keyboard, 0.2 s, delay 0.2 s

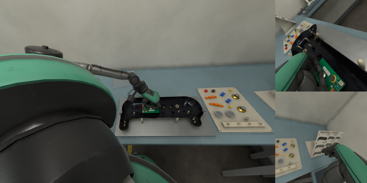R 517 128 134, 0 100 0, 72 0 69, 96, tips 15 -12 123, 21 106 124, 4 106 125, -13 107 122, -28 104 102. L 48 509 322, -3 100 -1, -96 -3 26, 7, tips 18 -31 107, 19 -61 108, 6 -45 62, -10 -43 56, -22 -42 51. Base. Head 47 44. Camera 521, -5 74 67, 100 7 0

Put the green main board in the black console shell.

L> thumb 0 6 3 index 0 -7 3
